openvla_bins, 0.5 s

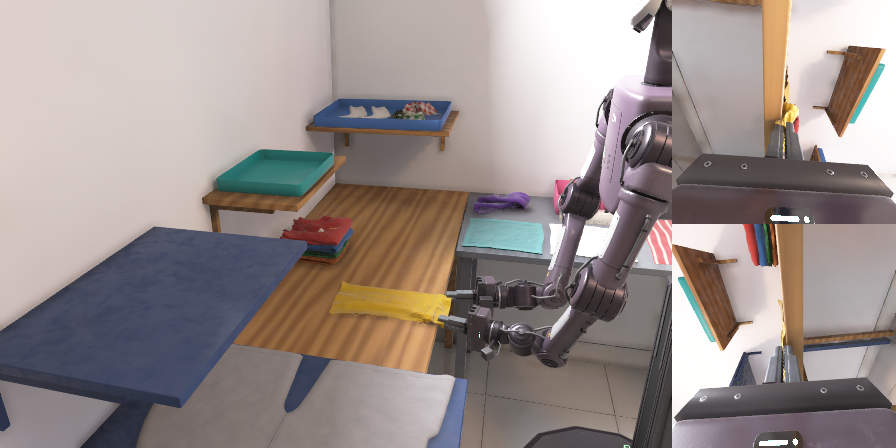R 329 208 1642, -99 1 11, 5 92 38, 2. L 286 259 1526, -87 -15 47, -5 -92 -38, 2. Base. Camera 1624, -3 -92 -39

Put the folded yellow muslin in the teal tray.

126 101 117 123 136 109 0 126 101 117 121 138 107 0 128 128 128
